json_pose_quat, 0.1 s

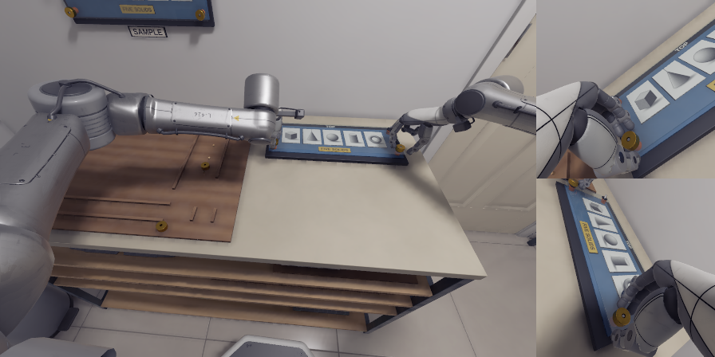R 714 -340 48, 0 -2 -100, 70 71 -1, 29, tips 15 28 134, 26 74 135, 7 74 135, -11 43 71. L 704 51 48, -1 -1 -100, -100 2 1, 30, tips 15 -27 134, 26 -74 135, 6 -74 135, -11 -43 71. Base. Camera 134 7 508, 66 7 -75, 11 -99 0
{"right": {"position": [0.714, -0.340, 0.048], "rotation": [0.003, 0.378, 0.926, -0.009], "gripper": 0.029, "thumb": [0.015, 0.028, 0.134], "index": [0.026, 0.074, 0.135], "middle": [0.007, 0.074, 0.135], "ring": [-0.011, 0.043, 0.071]}, "left": {"position": [0.704, 0.051, 0.048], "rotation": [0.008, 0.701, -0.713, 0.001], "gripper": 0.030, "thumb": [0.015, -0.027, 0.134], "index": [0.026, -0.074, 0.135], "middle": [0.006, -0.074, 0.135], "ring": [-0.011, -0.043, 0.071]}, "base": [0.000, 0.000, 0.000]}

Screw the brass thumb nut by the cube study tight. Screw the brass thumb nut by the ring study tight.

{"right": {"position": [0.714, -0.338, 0.048], "rotation": [0.002, 0.207, 0.978, -0.004], "index": [0.026, 0.073, 0.135]}, "left": {"position": [0.704, 0.050, 0.048], "rotation": [0.001, 0.820, -0.573, 0.000], "thumb": [0.015, -0.028, 0.134], "middle": [0.006, -0.073, 0.135]}}
